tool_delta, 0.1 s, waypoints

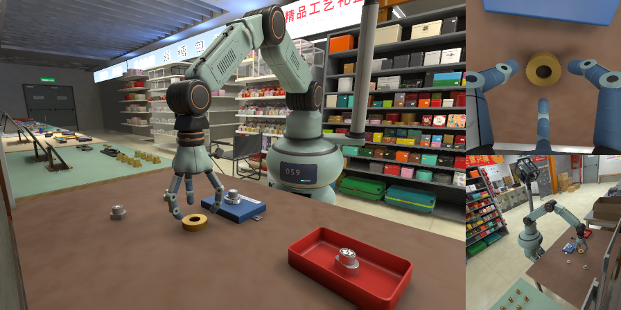R -94 231 525, 0 100 0, 35 0 -94, 74, tips 0 -45 147, 39 22 146, -38 22 147. Base. Camera 280, 0 20 98, 100 1 0

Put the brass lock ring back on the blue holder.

R500500510500500501489t500506499i493496500m507496499 B499500500
